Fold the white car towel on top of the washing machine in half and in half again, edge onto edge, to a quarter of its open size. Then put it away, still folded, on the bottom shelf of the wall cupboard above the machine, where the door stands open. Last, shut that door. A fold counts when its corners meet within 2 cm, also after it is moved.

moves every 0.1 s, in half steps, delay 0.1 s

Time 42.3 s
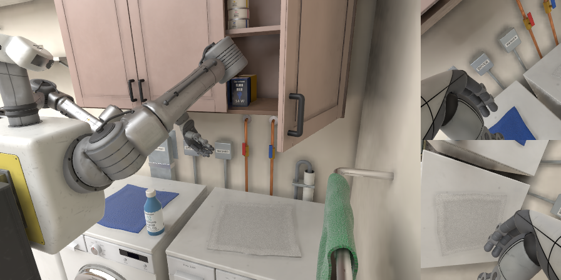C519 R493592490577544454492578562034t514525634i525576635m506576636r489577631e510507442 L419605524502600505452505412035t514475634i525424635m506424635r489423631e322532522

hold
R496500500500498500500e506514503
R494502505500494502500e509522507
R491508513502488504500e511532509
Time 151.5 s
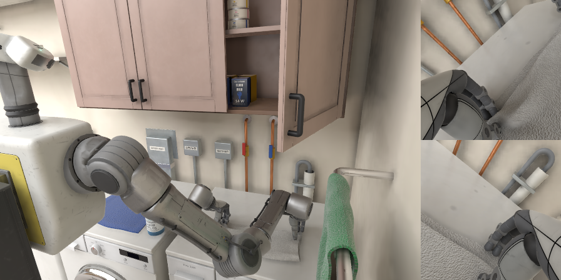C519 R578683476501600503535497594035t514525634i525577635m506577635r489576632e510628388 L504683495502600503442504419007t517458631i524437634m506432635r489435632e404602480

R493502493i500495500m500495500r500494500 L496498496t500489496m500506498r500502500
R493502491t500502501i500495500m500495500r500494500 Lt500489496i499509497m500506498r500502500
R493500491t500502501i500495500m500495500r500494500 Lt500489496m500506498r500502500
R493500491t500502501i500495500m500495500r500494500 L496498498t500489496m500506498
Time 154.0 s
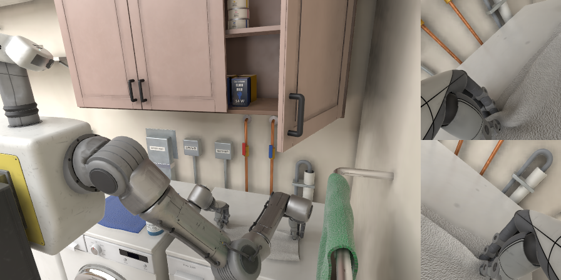C519 R577683473501600503535497593000t517539635i526554636m507555635r489551631e509629384 L503683495502600503442504419003t518456632i524437635m506436635r488441632e403602481

Rt503528489i493487494 Lt501485494r501502499
R496496496506500499500t503527489 L498496500504500498500t501485494
R493480493516500494500t503527489 L498490500508500495500t501485494
R491470491525500492500t503527490i494485494 L498488502509500493500t501485494
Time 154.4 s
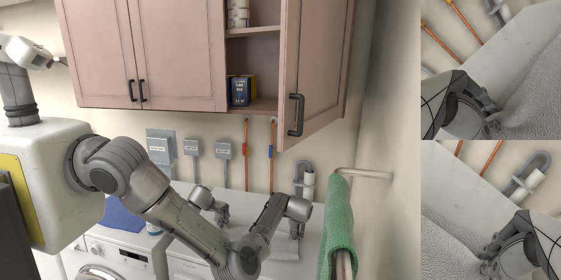C519 R577682473502600505535495593000t517540635i526554636m507556635r489551631e509630383 L504683495503600504442505419003t518456632i524437635m507436635r489441632e403602481

R491468489531500489500t503527489 L498486500509500491500t501485494
R491476491533500489500t503527489 L498488498509500493500t501485494
R491484491533500487500t503527489 L498488500509500493500t501485494
R493488493533500487500t503527489i501481492 L498490502508500495500t501485494
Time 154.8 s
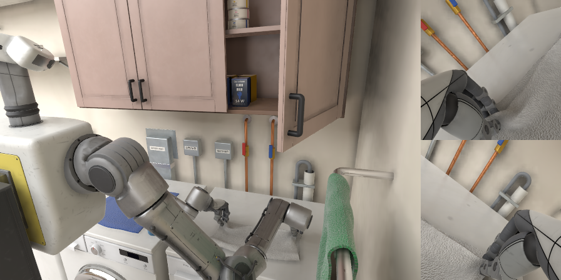C519 R576677472509596526534473590000t517540635i520557636m507555635r489551631e504633374 L504681496508599511442514419003t518456632i524437635m507437635r489441632e402603482

R493490493531500489500t503527489 L498490502508500495500t501485494i498513495
R495490492529500489500t503527489 L500492500506500495500t501485494
R495490492525500490500t503527489i495484493 L500492500506500495500t501485494
R495494494518500494500t503527489 Lt501485494
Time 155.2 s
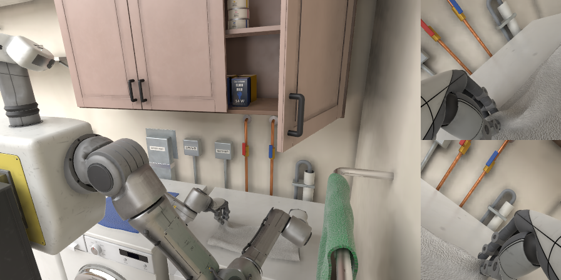C519 R576675472517588545531452582000t517540635i528554636m507556636r489551631e499636367 L505679497511598516443519420003t518456632i524437635m507437635r489441632e401603482

Rt503527489 L496496498502500498500t501485494
R498498500502500500500t503527489i492487494 Lt501485494
R498496500t503527489 Lt501485494
Rt503527489 Lt501485494
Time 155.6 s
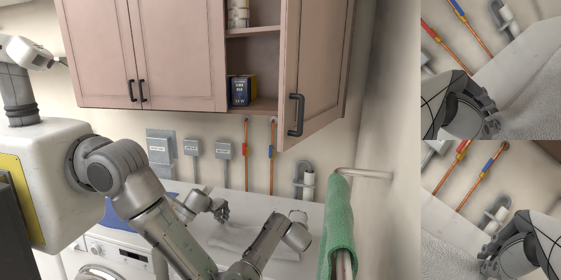C519 R576675471518585550530447579000t517541635i528554636m507556636r489551631e498636365 L505679497512598517443521420003t518456632i524437635m507437635r489441632e401604483

Rt503526489 Lt501485494
Rt503526489i494485493 Lt501485494
Rt503526489 Lt501485494
R496496500t503526489 Lt501485494
Rt503526489i496483493 Lt501485494
Rt503526489 Lt501485494
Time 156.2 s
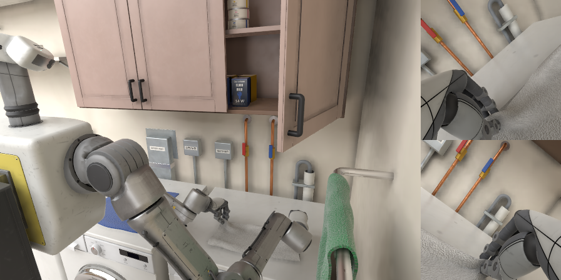C519 R576675471518585550530447579000t517541635i525556636m507556636r489551631e498636365 L505679497512598517443521420003t518456632i524437635m507437635r489441632e401604483

Rt503527489 Lt501485494
Rt503527489i493486494 Lt501485494
Rt503527489 Lt501485494
Rt503527489 Lt501485494
Rt503526490 Lt501485494
Rt503526489 Lt501485494
R496500496510500495500t503526489 L496498498504500498500t501485494
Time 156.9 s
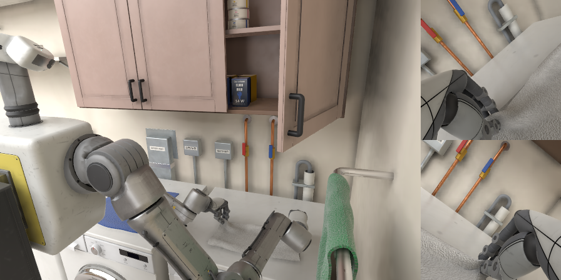C519 R576674472518585550530447579000t517541635i527554636m507556636r489551631e498636365 L505679497512598517443521420003t518456632i524437635m507437635r489441632e401604483

R495504494521500492500t503526489e504496483 L494498499509500493500t501485494
R497508490525500490500t503526489 L494500497513500491500t501485494
R497510488523500492500t503526490 L493502495511500491500t501486494
R494516484512500497500t503526490 L493508493508500495500t501486494
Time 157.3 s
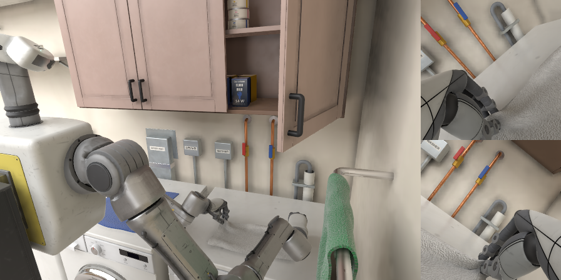C519 R576675471522578559527437573000t517541635i527554636m507556636r489551631e498636362 L504679497516596522444527422003t518455632i524437635m507437635r489441632e400605482

R488520481498500502500t503526490 L491514491504500498500t501486494
R489520485486500505500t503526490 L493512493500500500500t501486494e507504487
R493516489480500506500t503526490 L495508494498500500500t501486494e509498491
R498508500479500508500t503526489i494485493 L498504498496500502500t501486494
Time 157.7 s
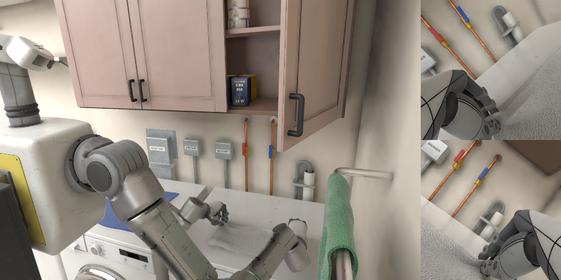C519 R575679468522576561527435571000t517541635i527554636m507557636r489551631e498635359 L504681495518595525445531423003t518455632i524437635m507437635r489441632e399607481

R501502508479500508500t503526489 L500502502494500505500t501486494
R502496516479500508500t503526489 L501500506492500505500t501486494
R504496516479500508500t503526489 L501498506492500505500t501486494
R503498514479500508500t503526489 L500498504492500505500t501485494
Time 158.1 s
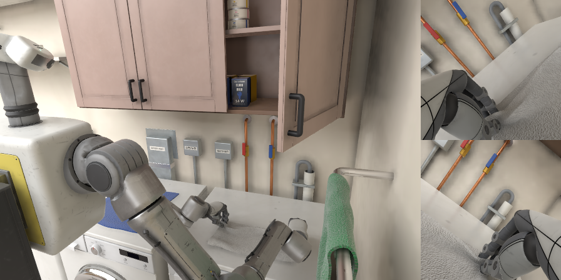C519 R575682469517586548531449581000t517542635i527555636m507557636r489551631e500634362 L504683496515596521444526421003t518455632i524437635m507437635r489441632e400606481

R505498514478500506500t503526489 L500498504492500505500t501485494
R503498512476500506500t503526489 L500500504492500505500t501485494
R503498510477500508500t503526489 L498500504493500507500t501485494
R501498508479502508500t503526489 L498498504493500507500t501485494
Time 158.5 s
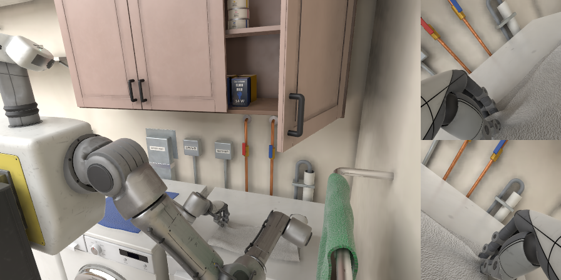C519 R576682471513593536533462587000t517542635i527555636m507557636r489551631e503634369 L504683496513598517443521420003t518456632i524437635m507437635r489441632e401605481

R501498508479500508500t503526489 L500498504492500505500t501485494
R501500506478500506500t503526489 L500498504494500505500t501485494
R501500506480500506500t503526489 L498500502494500505500t501485494
R498500504486500505500t503526489 Lt501485494
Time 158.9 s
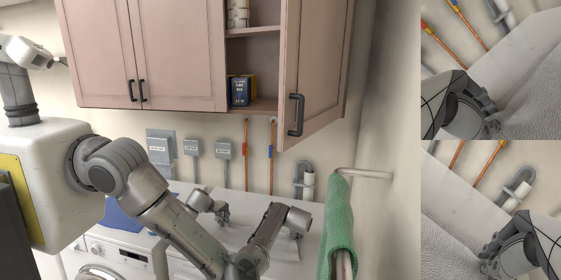C519 R576682472507598519535480592000t517542635i527555636m507557636r489551631e507631374 L505683497508599511442513419003t518456632i524437635m507437635r489441632e402604481

R498500500494500503500t503526489 L498498500498500502500t501485494
Rt503526489 L498498500t501485494
Rt503526489 Lt501485494
Rt503526489 Lt501485494
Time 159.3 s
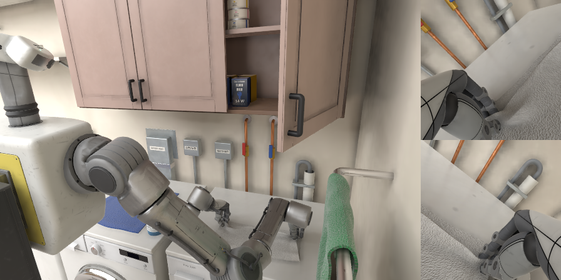C519 R577682472505599513535486593000t517542635i527555636m507557636r489551631e509630377 L505683497506599509442511419003t518456632i524438635m507437635r489441632e403603480

R500502504496500502500t503526489 L496502500498500500500t501485494
R501506508490500503500t503526489 L496506500t501485494
R501506508492500503500t503526489 L496504500498500502500t501485494
Rt503526489 L496502500t501485494
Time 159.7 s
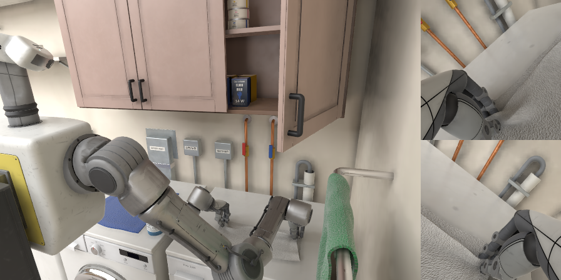C519 R577683473503600509535491593000t517542635i527555636m507557636r489551631e510629379 L505684497506600508442510419003t518456632i524438635m507437635r489441632e403603480

Rt503526489 Lt501485494
Rt503526489 Lt501485494
R498504500t503526489 Lt501485494
R498504502t502518493i496491497m499497498r499506501 L498502502t500491497i499507497m500503498r500497500
R498504504500500500500t499498498i499508501m499511500r499519501 L500502504t498507501i500494500m500492500r500487500
R499504506t497481499i500525501m500523500r500529500 L502500504t496521502i501483500m500484500r500482500
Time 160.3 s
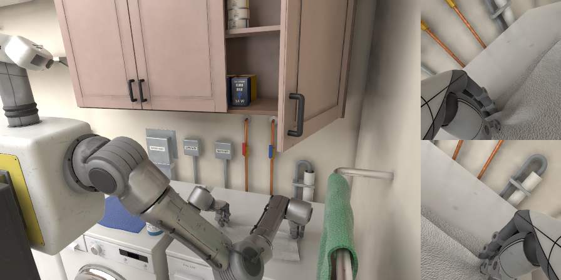C519 R577683473503600508535491593000t517542635i527555636m507557636r489551632e510628380 L505684497505600507442509419003t518456632i524438635m507437635r489441632e403603480

R499504506t496477499i499525499m500521500r500524500 L503500506t496524502i501481501m500484500r500486499
R499500506500500500500t496475500i499522497m500517500r501511499 L502498504498500500500t496525502m500487500r500487499
R498500504t497480500i498510498m500507500r500506499 L502500502t497521501i500495500m500495500
R498500504t498485499i499503499 L502500500t497517501m500499500r500496500
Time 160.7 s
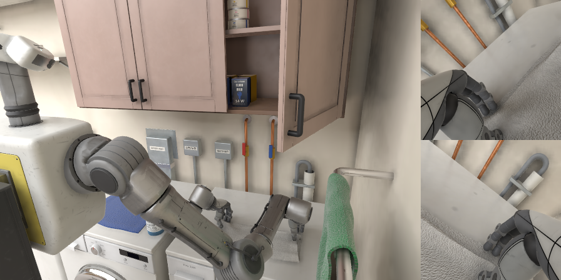C519 R577683475502600508535492593038t514525633i526580636m507579635r489580632e511628382 L506683499505600507442508419037t515473633i525419636m507419635r489422631e404603479

R498500504500500500500t498489499 L502502502500500500500t498513500m500501500
R499500506i500499500 L502502502m500501500
R501500506t499496501 L500502504t499507500
R498500504500498500500t500499501 L500502502500500500500t499504501
